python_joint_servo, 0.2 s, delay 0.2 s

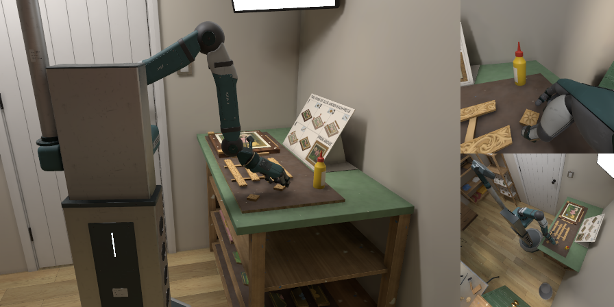R joints 87 52 122 -44 50, 124 -529 41, 48 -33 -81, -57 -82 0, 33, tips 15 14 124, 15 80 125, 6 44 74. Torso joints 691. Base. Camera -1064 -345 562, 95 -1 -32, -1 -100 -1
arm.servo_j([1.517, 0.915, 2.138, -0.776, 0.874])
arm.gripper.move(0.033)
arm.move_thumb(0.015, 0.014, 0.124)
arm.move_index(0.015, 0.080, 0.125)
arm.move_middle(0.006, 0.044, 0.074)
torso.move(0.691)
base.move(0.000, 0.000, 0.000)

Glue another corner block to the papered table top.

arm.servo_j([1.506, 0.965, 2.100, -0.787, 0.876])
arm.move_index(0.015, 0.079, 0.125)
arm.move_middle(0.007, 0.043, 0.074)
